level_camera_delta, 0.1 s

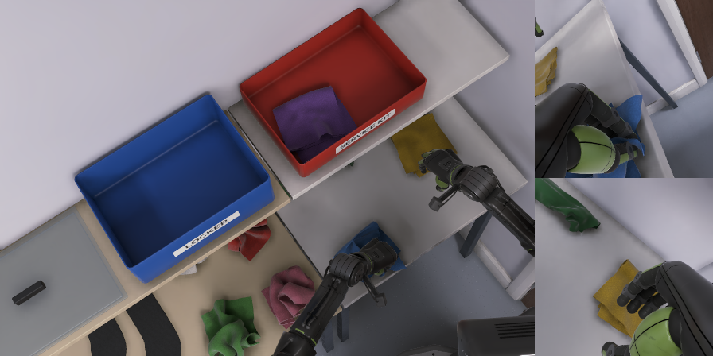R 247 1826 714, -4 100 6, -53 -7 84, 42, tips 15 18 125, 21 76 125, 4 75 125, -12 76 122, -28 77 109. L 110 1913 502, 0 100 0, -79 0 -61, 0, tips 15 -41 125, 21 -54 126, 4 -51 126, -13 -47 121, -28 -49 109. Base. Camera 1932, -9 92 37, 100 10 0

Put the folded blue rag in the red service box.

R500500500500500500499t500500500i500500500m500500500r500500500l500500500 L498495500500500500500t504467484i498520491m501510494r500500500l500500500
